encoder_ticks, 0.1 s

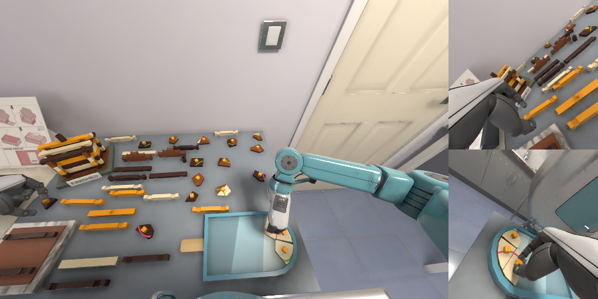R joints 62 46 -77 113 99 -89 -94, 298 -171 43, 0 -1 -100, -93 38 -1, 3, tips 15 33 125, 15 60 127, 7 43 69. L joints 29 119 -55 122 74 -17 35, 366 496 152, 0 0 -100, -100 -5 0, 18, tips 15 -24 124, 16 -69 125, 6 -44 75. Torso joints 296. Base. Head -4 46. Camera 152 -6 552, 69 -5 -72, -7 -100 0
2757,2568,1169,3334,3176,1031,983,3,15,33,125,15,60,127,7,43,69,2383,3397,1426,3436,2888,1851,2451,18,15,-24,124,16,-69,125,6,-44,75,296,0,0,2048,2002,2574

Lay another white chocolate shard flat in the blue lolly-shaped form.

2762,2571,1173,3342,3183,1027,990,5,15,32,125,16,60,126,7,43,69,2380,3349,1487,3475,2845,1790,2465,18,15,-24,124,15,-69,125,6,-44,75,296,0,0,2048,2002,2574
